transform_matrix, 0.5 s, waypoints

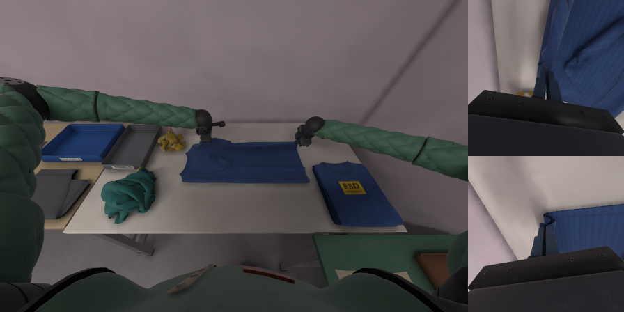R 814 -378 73, 42 0 -91, -91 0 -42, 3. L 785 138 130, 43 0 -90, -90 0 -43, 5. Base. Head 0 49. Camera 143 -2 723, 65 0 -76, 0 -100 0
right matrix: -0.002 -0.906 0.423 0.814 -1.000 0.002 0.000 -0.378 -0.001 -0.423 -0.906 0.073; gripper: 0.003
left matrix: 0.000 -0.904 0.428 0.785 -1.000 0.001 0.002 0.138 -0.003 -0.428 -0.904 0.130; gripper: 0.005
base: 0.000 0.000 0.000
head: 0.001 0.849

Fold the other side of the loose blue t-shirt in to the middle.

right matrix: 0.001 -0.853 0.522 0.784 -1.000 0.000 0.002 -0.378 -0.002 -0.522 -0.853 0.058; gripper: 0.004
left matrix: 0.001 -0.851 0.526 0.725 -1.000 0.002 0.004 0.138 -0.004 -0.526 -0.851 0.098; gripper: 0.000
